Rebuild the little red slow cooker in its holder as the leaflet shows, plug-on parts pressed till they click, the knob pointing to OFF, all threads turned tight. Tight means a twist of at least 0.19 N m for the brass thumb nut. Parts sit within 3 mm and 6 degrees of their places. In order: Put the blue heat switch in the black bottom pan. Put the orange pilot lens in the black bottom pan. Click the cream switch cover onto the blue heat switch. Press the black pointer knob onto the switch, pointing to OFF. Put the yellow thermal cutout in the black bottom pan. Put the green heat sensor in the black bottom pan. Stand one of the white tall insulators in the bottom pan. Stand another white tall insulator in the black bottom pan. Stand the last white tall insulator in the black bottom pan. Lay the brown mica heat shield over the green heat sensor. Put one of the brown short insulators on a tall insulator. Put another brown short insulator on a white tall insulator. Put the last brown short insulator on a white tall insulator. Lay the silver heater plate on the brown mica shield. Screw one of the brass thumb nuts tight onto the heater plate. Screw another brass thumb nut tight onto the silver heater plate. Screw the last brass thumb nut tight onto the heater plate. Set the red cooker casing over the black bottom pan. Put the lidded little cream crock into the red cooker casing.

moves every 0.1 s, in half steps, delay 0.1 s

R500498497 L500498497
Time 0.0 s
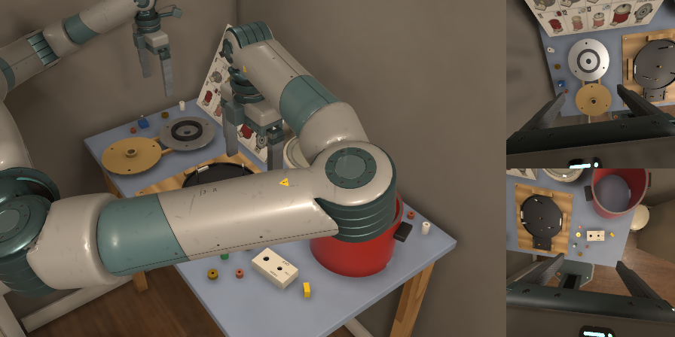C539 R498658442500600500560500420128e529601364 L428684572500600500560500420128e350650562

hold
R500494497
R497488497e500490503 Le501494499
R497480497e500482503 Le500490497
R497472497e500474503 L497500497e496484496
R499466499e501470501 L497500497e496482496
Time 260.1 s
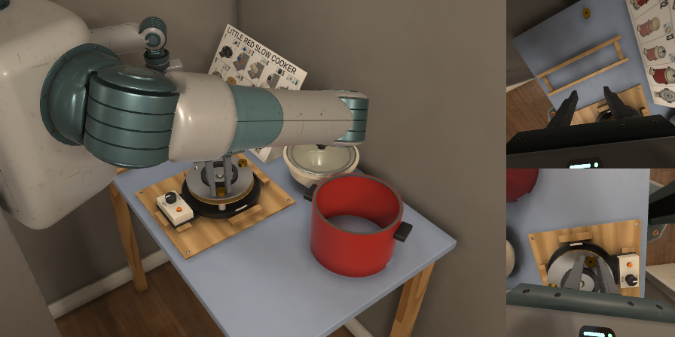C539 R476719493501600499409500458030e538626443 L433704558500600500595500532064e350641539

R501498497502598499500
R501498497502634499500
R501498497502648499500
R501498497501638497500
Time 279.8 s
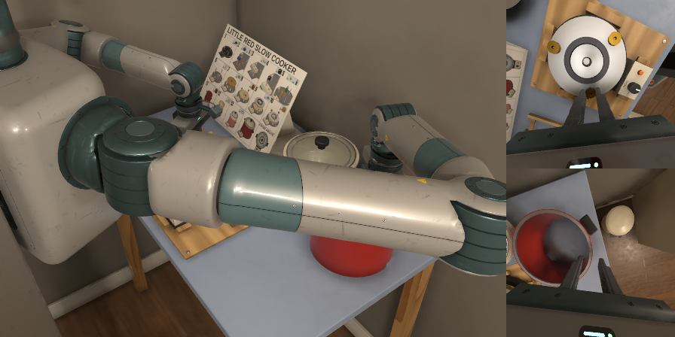C539 R563696440500600500517500402037e567609357 L457717520500600501450500413023e379638550

L497502499501654502500e519458511
L497502499499654503500
L497502499498654501500
L497502499498654501500
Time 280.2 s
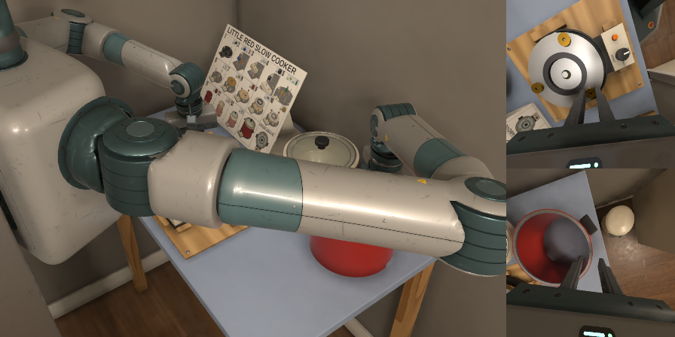C539 R563696440500600500517500402037e567609357 L457717520499600501402500478023e381632551

L497500499498654501500
L497500499498654501500
L497500499498654501500e520464503
L497502499498656501500
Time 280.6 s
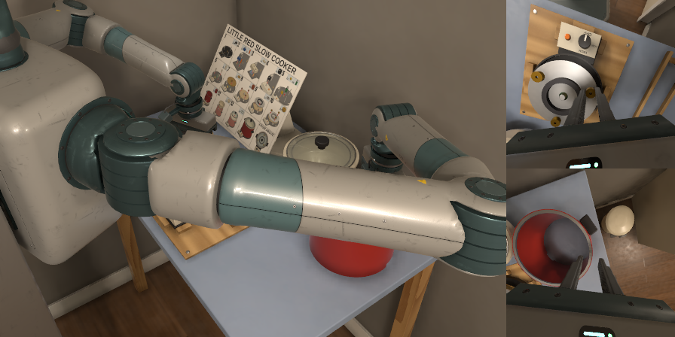C539 R563696440500600500517500402037e567609357 L457717520500600501418499557023e383627552

L497502499500640500500
L497502499500564500500
L497502499500474500510
L497502499500400500500
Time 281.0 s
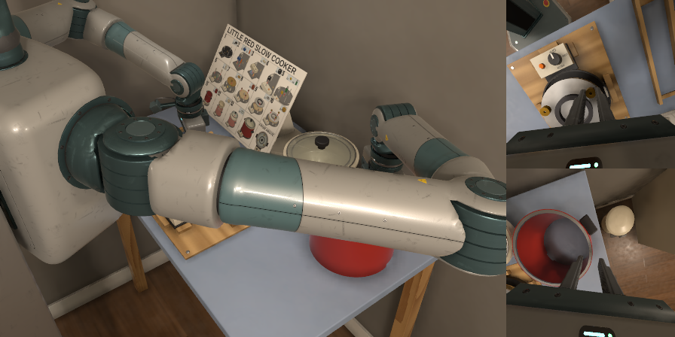C539 R563696440500600500517500402037e567609357 L457717520500600501466499594023e385622553

L497502499502364499500e493532495
L498502501502350499500
L499500503504346498500
L499500503502344499500
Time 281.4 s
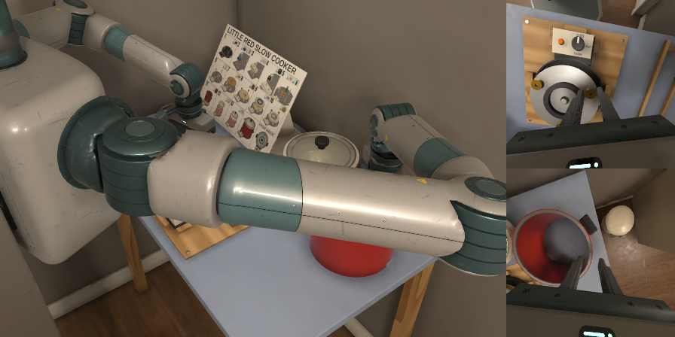C539 R563696440500600500517500402037e567609357 L457718519499600500420499560034e383626552

L499500503502344499500
L499500503502344499500e491538491
L496500502502346499500
L496500502502346499500
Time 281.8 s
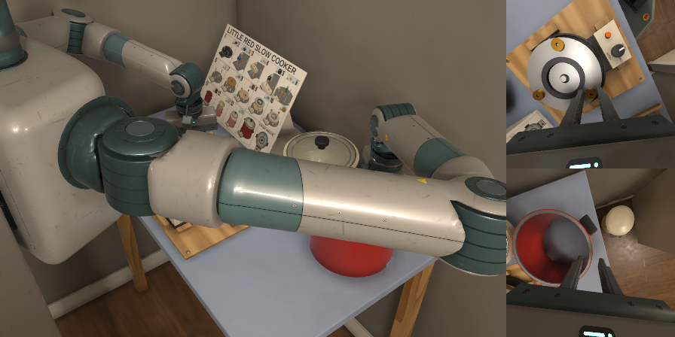C539 R563696440500600500517500402037e567609357 L457718519500600500404500471033e381632551

L497500499502346499500
L497500499502346499500e494538488
L497500499502344499500
L497498499502344499500
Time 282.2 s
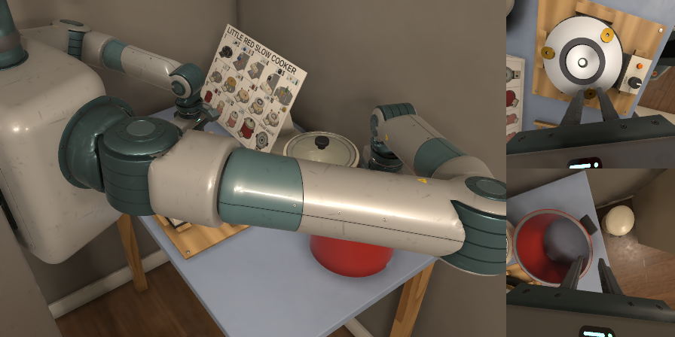C539 R563696440500600500517500402037e567609357 L457718520499600501457500410033e379638550

L497498499501346497500
L497498499501346497500e492542484
L497500499501346497500
L500500500502346499500
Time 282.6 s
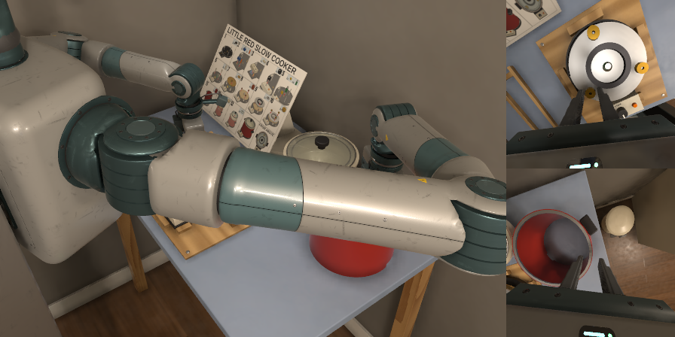C539 R563696440500600500517500402037e567609357 L457718519499600500537501407034e378644547

L506500504503344496500
L512498510503342496500e498544479
L514498513504342495500e498542479
L514498518507342496500
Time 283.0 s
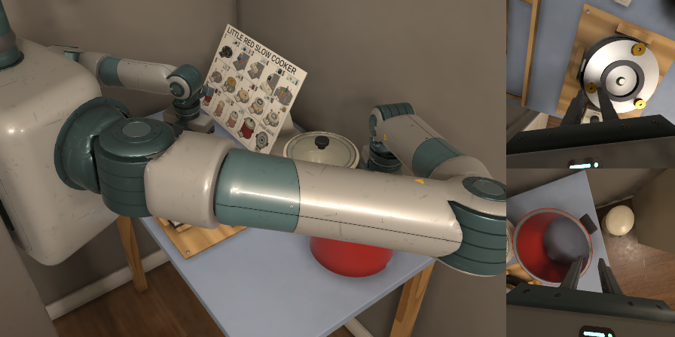C539 R563696439500600500517500402037e567609357 L455718517498600499593502463032e376652544

L513498525507356496500
L512498532509430495500
L502506517504520498486
L496502505504596498500e503466519
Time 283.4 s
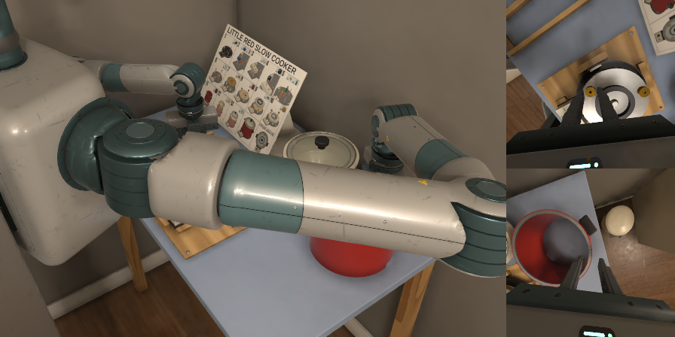C539 R563696439500600500517500402037e567609357 L458718519499600499597502524032e376658541

L496502500502634499500
L496502497502648499500
L496502497501654502500
L496502497499656503500
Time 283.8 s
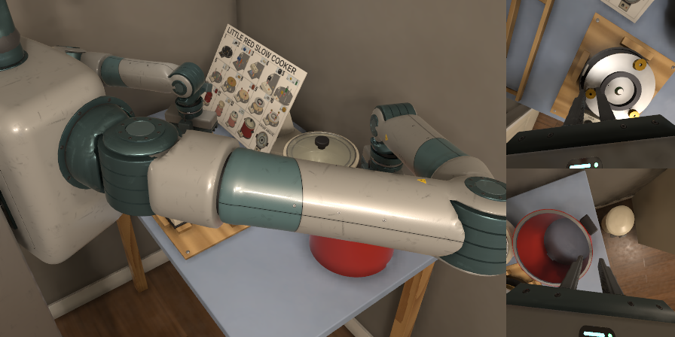C539 R563696440500600500517500402037e567609357 L458718520500600501591500459025e376652544

L495500496499658503500e513452520
L494500496499658503500
L494500496499658503500
L494502496499658503500
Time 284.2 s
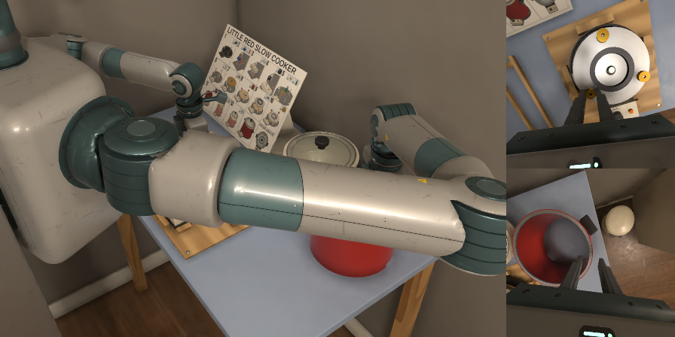C539 R563696440500600500517500402037e567609357 L458718520500600501531501405024e378645547

L494500496499656503500e514454515
L493500499499656503500
L493500499499656503500
L493500499499656503500
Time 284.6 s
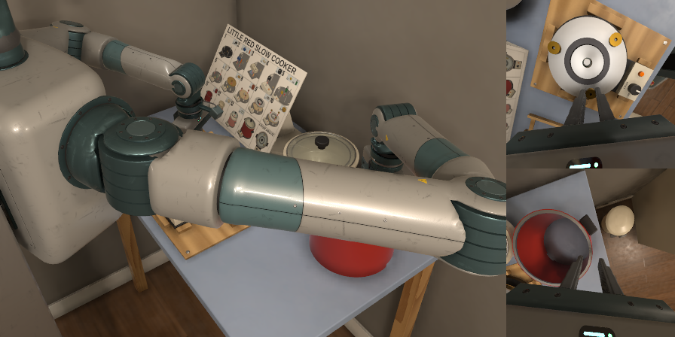C539 R563696440500600500517500402037e567609357 L458718520500600501451501413024e379638549

L494500501501656502500
L494500501501656502500e516460510
L494500501501656502500
L496500500499658503500
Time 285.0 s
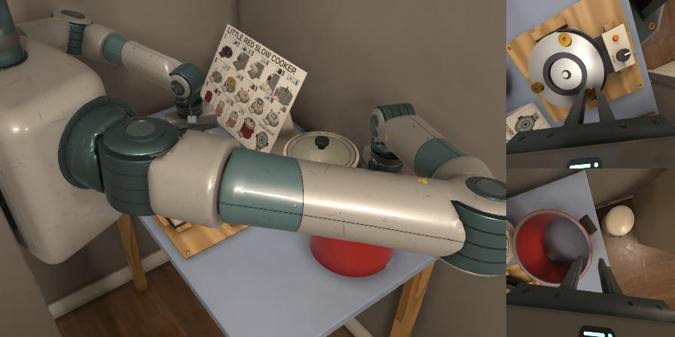C539 R563696440500600500517500402037e567609357 L457718520500600501403500477024e381633551

L496500493499658503500
L496500488497660504500e519462506
L494500488497660504500e521460505
L489500483496662505500
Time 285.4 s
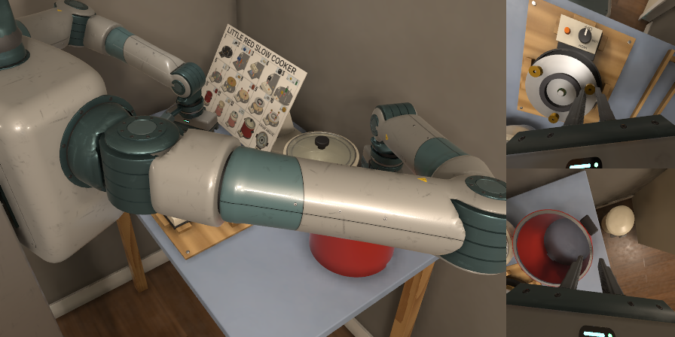C539 R563696440500600500517500402037e567609357 L459718522501600503416499555024e383627552

L484500481496654506500
L476502479494622510500
L471504483494574510500
hold
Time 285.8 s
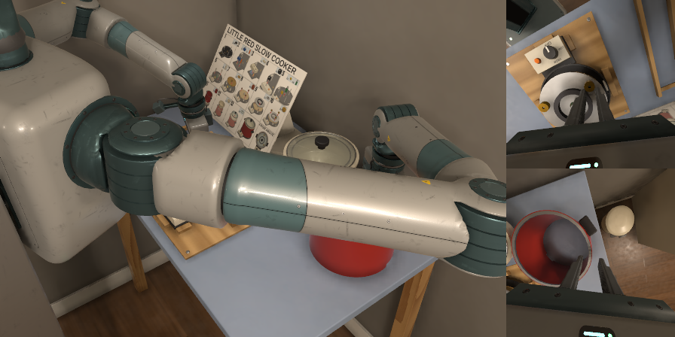C539 R564697440499600500517500402037e567609356 L461717521503600503469498595022e386621553

hold
hold
hold
hold
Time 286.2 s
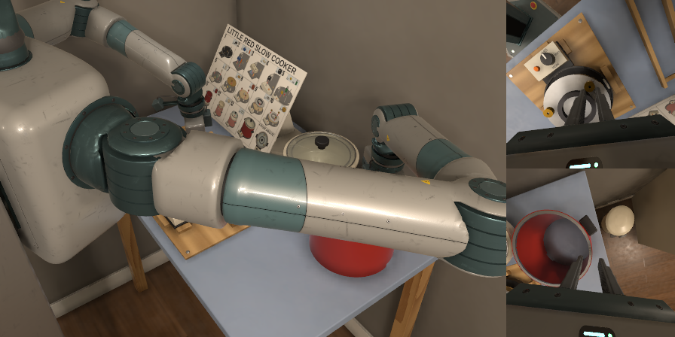C539 R564696440500600500517500402037e567609356 L461717520504600502483499598022e385620553

hold
L495498498500500500500
hold
hold
hold
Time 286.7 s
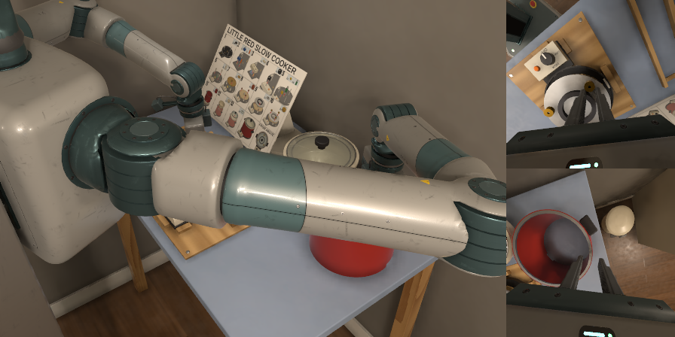C539 R563696440500600500517500402037e567609357 L461717520505600502483499599022e384621553

hold
L497498499500500500500
hold
hold
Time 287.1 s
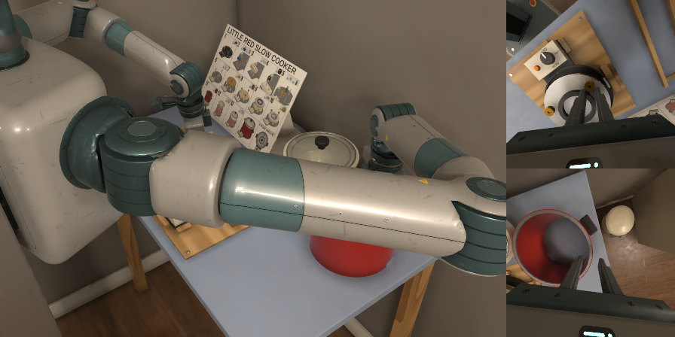C539 R563696440500600500517500402037e567609357 L462717520506600501483500598021e385621553

hold
L497498499500500500500
hold
hold
hold
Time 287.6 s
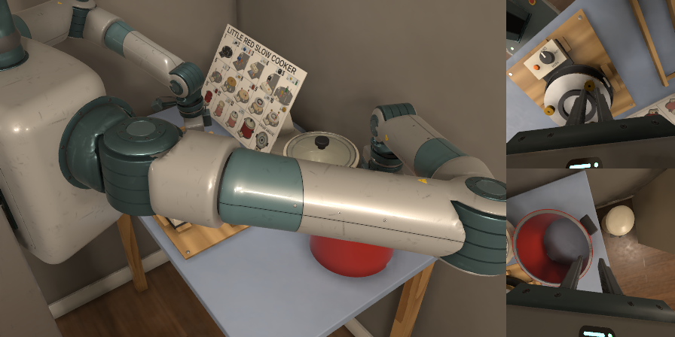C539 R563696440500600500517500402037e567609357 L462717520507600502483500599020e384621553

L480502497497458515513
L468504494497414515500
L464504491496374513500
L476502497498356505500
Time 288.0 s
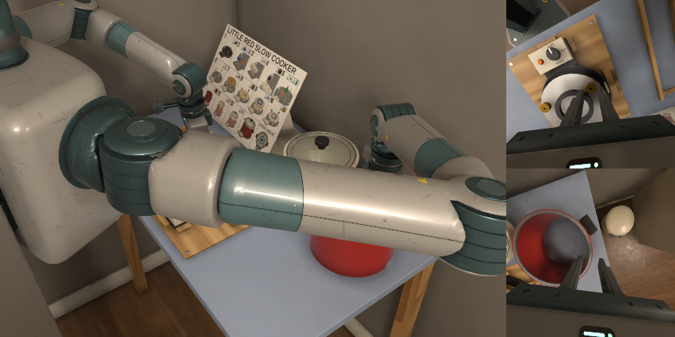C539 R563696440500600500517500402037e567609357 L459718520501600501459499591033e386622553

L487502497500350500500e487534496
L496502500502346499500e490534494
L498502501502346499500
L501502502502344499500
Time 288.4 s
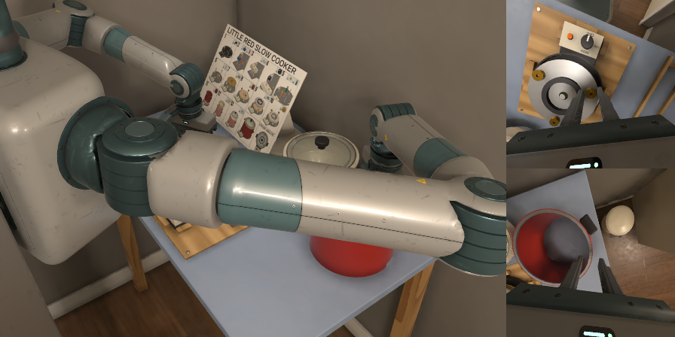C539 R563696440500600500517500402037e567609357 L457718519499600500406499534033e383627552

L499502503502346499500
L497502504502344499500
L497502504502344499500e491536491
L496500502502344499500
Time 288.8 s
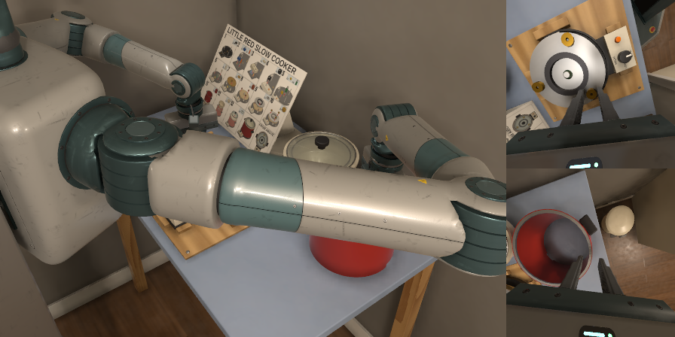C539 R563696440500600500517500402037e567609357 L458718519500600500411500454033e381633551

L497500504502346499500
L497498499502346499500
L497498499502346499500
L496498497502346499500
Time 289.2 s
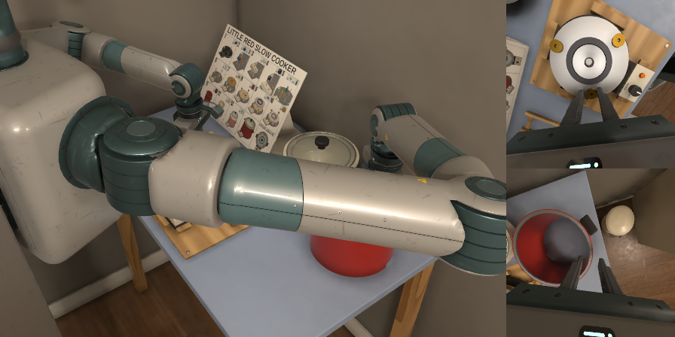C539 R563696440500600500517500402037e567609357 L458718520500600501474501403033e379639549

L496498497502346499500e494542483
L497498499502346499500
L501500502501344497500
L507500505503344496500e496544479
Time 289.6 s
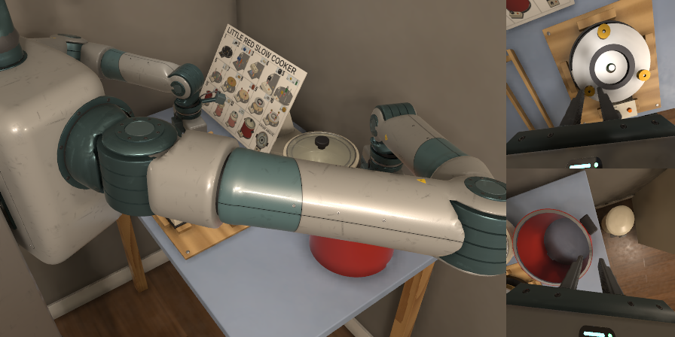C539 R563696440500600500517500402037e567609357 L456718519498600501544501410033e377646547

L513500512504342495500e496544479
L516498514504342495500e498544479
L516498514506342495500e496546475
L514498522509350495500e496544475
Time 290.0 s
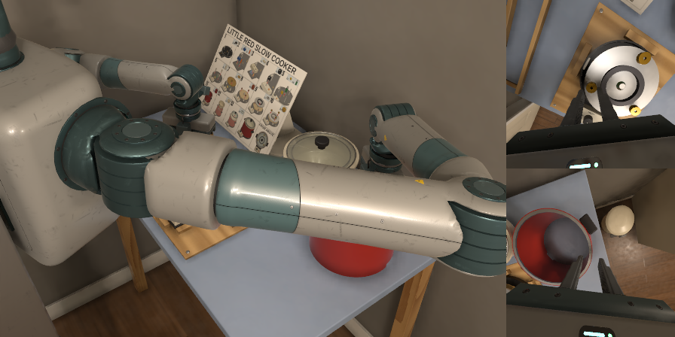C539 R563696439500600500517500402037e567609357 L455718516497600498598502480031e377653543

L513498529509422495500
L506504529507510496487
L498502505502590499500
L496502502502630499500
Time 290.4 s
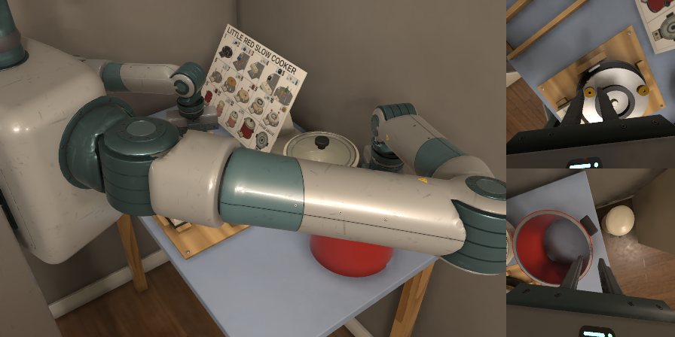C539 R563697440499600500517500402037e567609357 L458718520499600500599501515026e377657541

L499502498502648499500e510452524
L499502498500654500500
L499502498500656500496
L498502496498658501500
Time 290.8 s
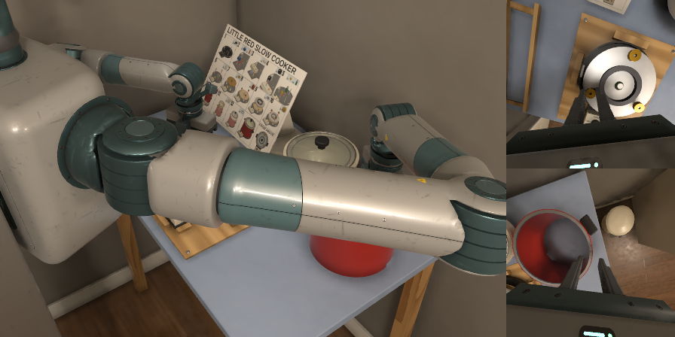C539 R563696440500600500517500402037e567609357 L458718520500600501582501443024e377651545

L498502496498658501500
L496502497499658503500e514454518
L496502497499656503500
L496502497499656503500
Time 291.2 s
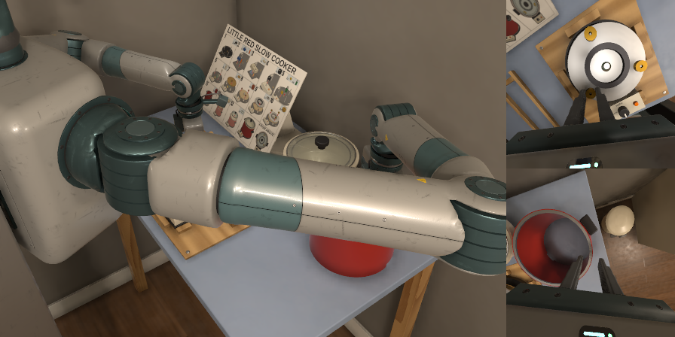C539 R563696440500600500517500402037e567609357 L458718520500600501513501401024e378644548

L496500497498656501500
L496500497498656501500e514456513
L496500497498656501500
L497500499498656501500
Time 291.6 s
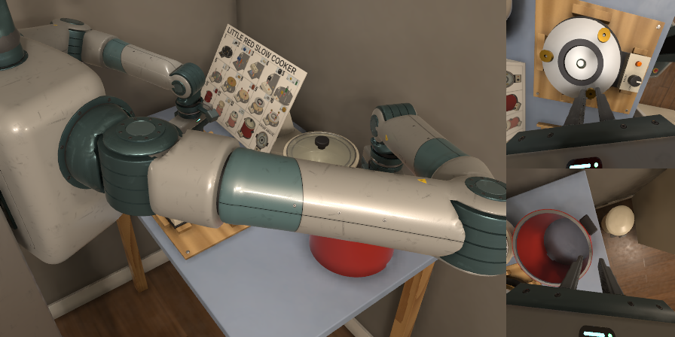C539 R563696440500600500517500402037e567609357 L458718520499600501435500424024e380637550

L497500499498654501500
L497500499498654501500
L497500499500654500500e517462507
L499500494498658501500
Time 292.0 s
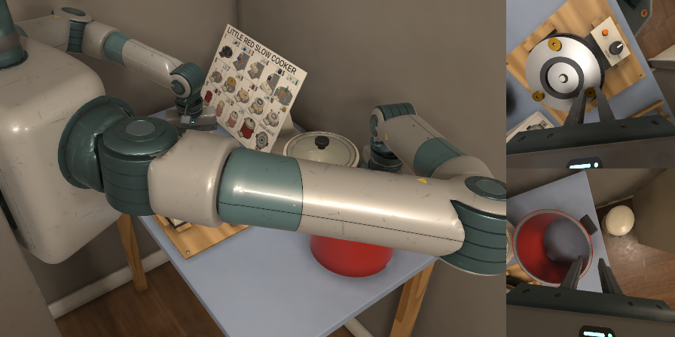C539 R563696440500600500517500402037e567609357 L457718520499600501401499485024e381631551

L497498490499660503500
L496498488497660504500
L490498485497660504500
L486500482496650505500
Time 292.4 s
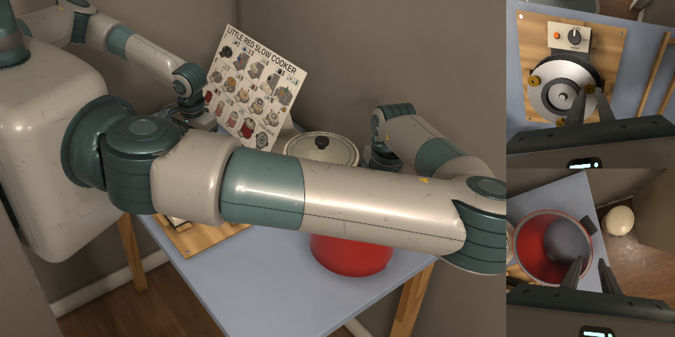C539 R564697440499600500517500402037e567609357 L460718522501600503428498569024e384625553

L478502480493582508500e510484502
L479502486492490506509e504504498
L479502490494410505500e496518497
L489502497496370502500e497528495
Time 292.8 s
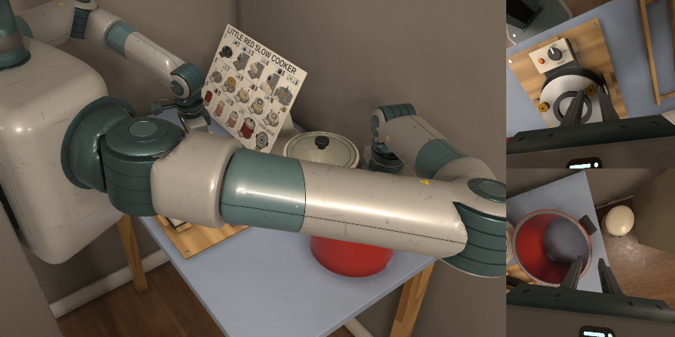C539 R563696440500600500517500402037e567609356 L458718520501600502456499590033e385622553

L496502502498354501500
L501502502500348500500
L501502502500346500500
L500502500502344499500
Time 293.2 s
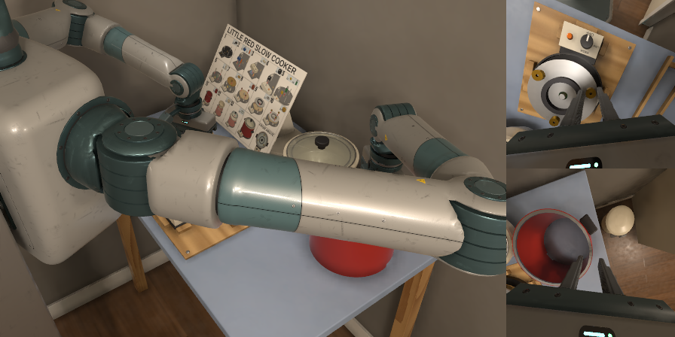C539 R563696440500600500517500402037e567609357 L457718519499600500406499535033e383626552

L496502502502344499500
L497502504502344499500
L497500504502344499500e491536491
L497500504503346501500
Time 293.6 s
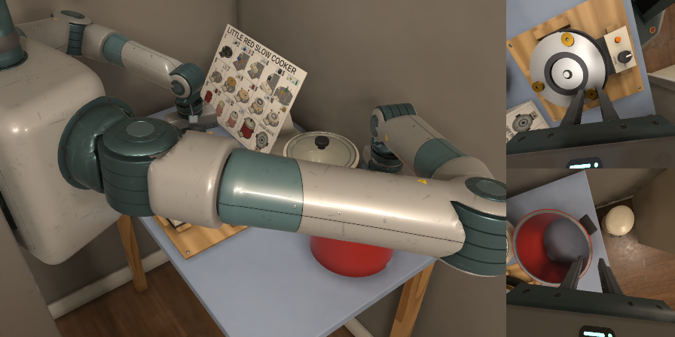C539 R563696440500600500517500402037e567609357 L458718519500600500411500454033e381633551

L498500501502346499500
L496498497502346499500
L496498497502346499500
L497498499502346499500e493540486
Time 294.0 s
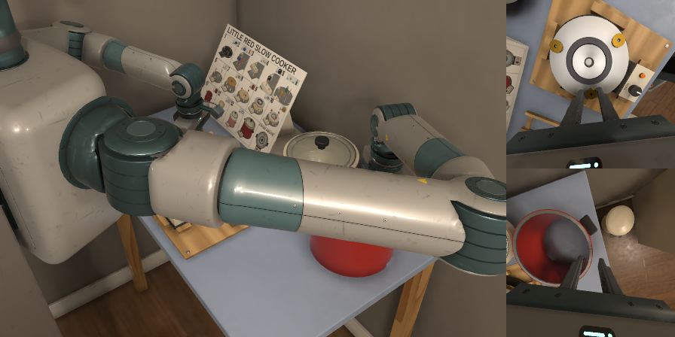C539 R563696440500600500517500402037e567609357 L458718520499600501474501403033e379639549

L497498499501346497500
L498500501501346497500
L500500500501344497500
L507500505503344496500e496544479
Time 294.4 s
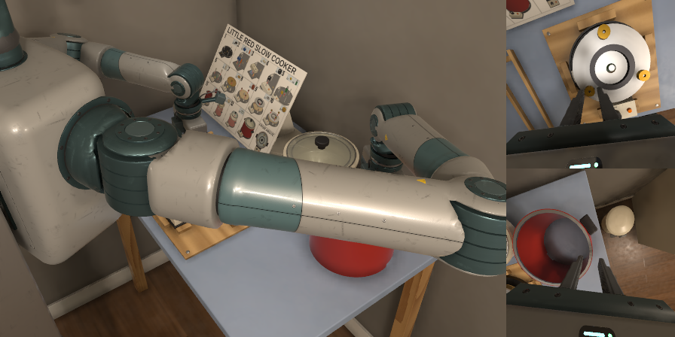C539 R563696440500600500517500402037e567609357 L456718519498600500553501415033e377645547

L512498510504342498500
L514498513505342497500
L514498515505342497500
L514498522507346496500
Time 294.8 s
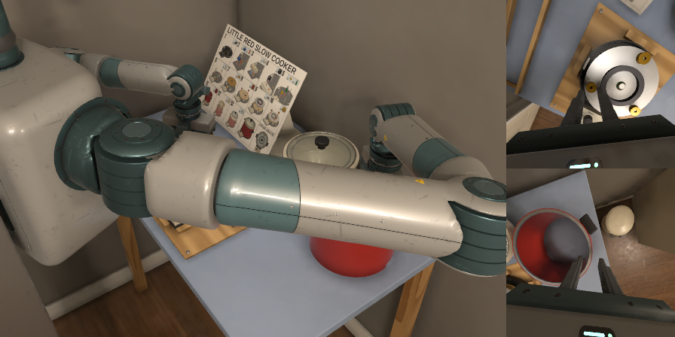C539 R563696439500600500517500402037e567609357 L456718516497600498598502480031e377653543

L511498530509380495500e495532482
L504504529507424496500
L498502505
hold
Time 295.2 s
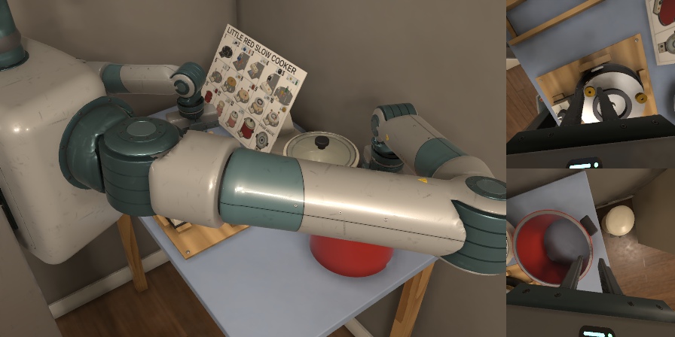C539 R563697440499600500517500402037e567609357 L458718519499600499592501539032e376659540

hold
hold
hold
L496500500501546502487
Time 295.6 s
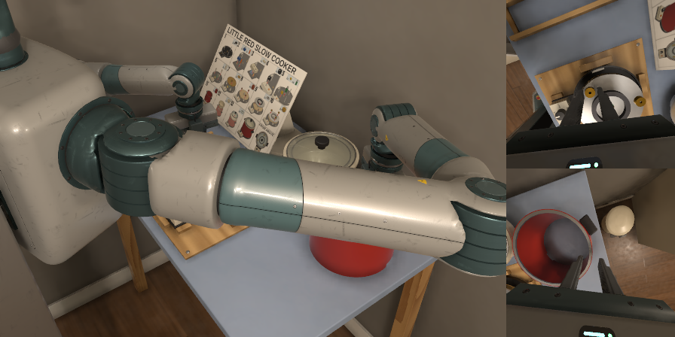C539 R563696440500600500517500402037e567609357 L458718520500600500591500542033e376659540

L496500500501592502500
L498500501500632500500
L499500498498648501500e509450527
L499500494498654501500
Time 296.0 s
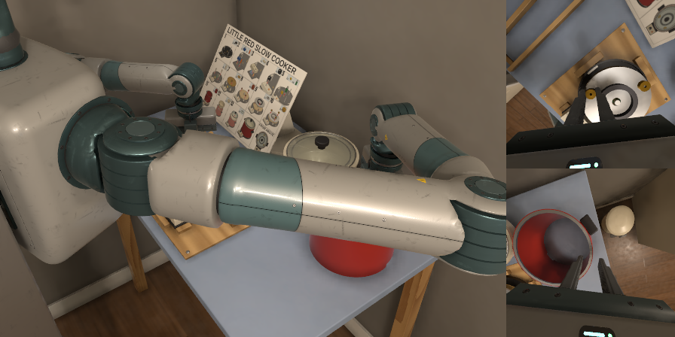C539 R563696440500600500517500402037e567609357 L457718521500600501600500499024e376656542

L496500488499658503500
L495498487497660504500
L491498487497660504500e513450520
L487500484496662506500
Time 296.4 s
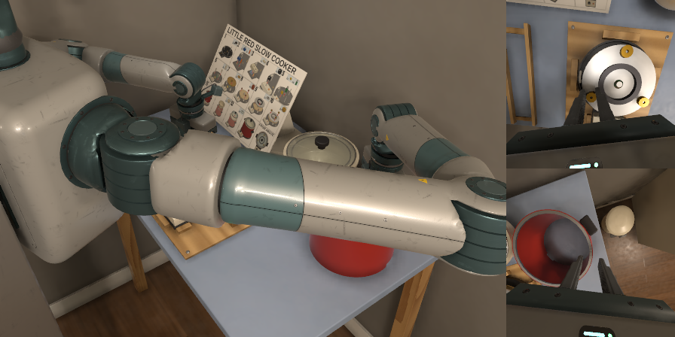C539 R563696440499600500517500402037e567609357 L459718522501600503570501429024e377649546

L481502481495674512500
L478502489497662511500
L477502494498658510500
L477502498500656509500
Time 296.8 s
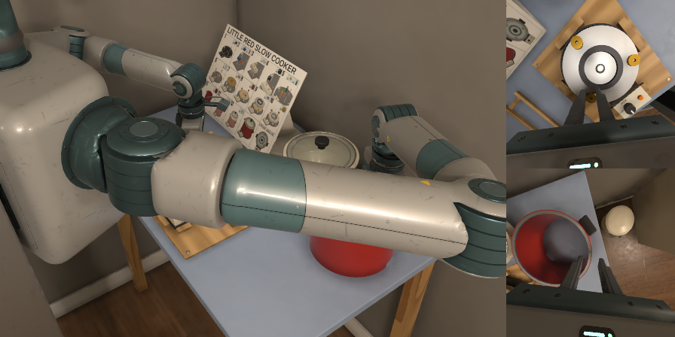C539 R564696439500600500517500402037e567609356 L460718519502600501490501401024e379641549

L478502505502656508500e516454514
L480502508504654507500e518452513
L482500514505654504500
L486500516505654504500
